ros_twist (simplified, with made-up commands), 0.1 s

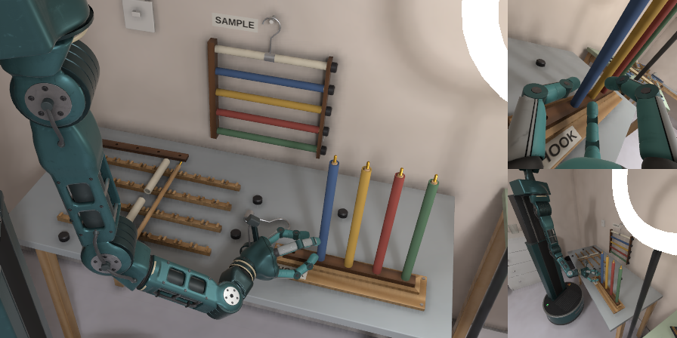R 523 39 813, 100 10 -1, 10 -100 -1, 42, tips 0 -29 153, 25 15 153, -25 14 153. Base. Camera 139 -746 1759, 23 73 -64, 96 -29 2

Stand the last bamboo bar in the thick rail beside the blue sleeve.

twist: {linear: {x: -0.160, y: 0.092, z: 0.033}, angular: {x: -0.30, y: 0.65, z: 0.49}}
gripper: {position: 0.042}
thumb: {thumb_x: 0.000, thumb_y: 0.000, thumb_z: 0.000}
index: {index_x: 0.000, index_y: 0.000, index_z: 0.000}
middle: {middle_x: 0.000, middle_y: 0.000, middle_z: 0.000}
cmd_vel: {linear: {x: 0.000, y: 0.000}, angular: {z: 0.00}}
